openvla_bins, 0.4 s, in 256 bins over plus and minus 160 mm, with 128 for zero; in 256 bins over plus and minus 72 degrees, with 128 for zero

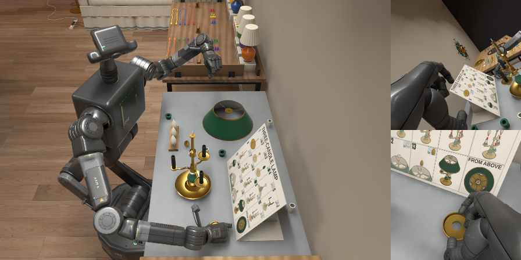R 84 409 1306, -7 26 96, 99 -9 9, 30, tips 16 16 108, 16 78 108, 6 44 68, -10 41 60, -22 40 54. L 80 -258 1520, 15 99 6, -17 -4 98, 38, tips 15 -11 114, 15 -83 114, 6 -44 74, -10 -40 66, -21 -39 59. Base. Camera 1197, 0 -73 -69

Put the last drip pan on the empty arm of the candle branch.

128 104 105 128 128 128 41 127 129 128 129 127 128 128 128 126 128 129 127 128 128 127 128 128 128 128 128 128 100 128 128 128 128 128 128 128 128 128 128 128 128 128 128 128 128 128 128
